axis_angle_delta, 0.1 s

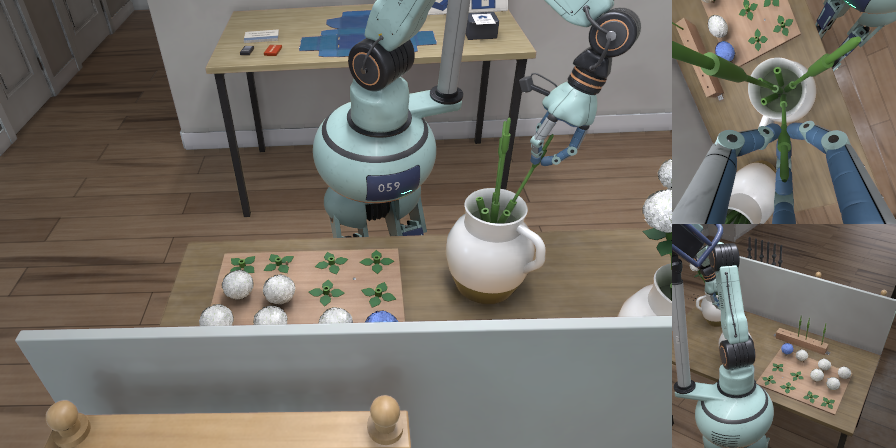R 389 179 329, -7 -33 -94, -33 90 -29, 7, tips 0 -12 146, 11 6 146, -9 5 145. Base. Camera 1179 -424 930, -76 18 -63, 28 96 -6

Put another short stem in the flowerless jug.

position: 0.0 -0.2 -0.5; gripper: 0.0; thumb: 0.1 1.8 -1.1; index: -2.1 -1.7 -1.7; middle: 1.4 -0.8 -0.9
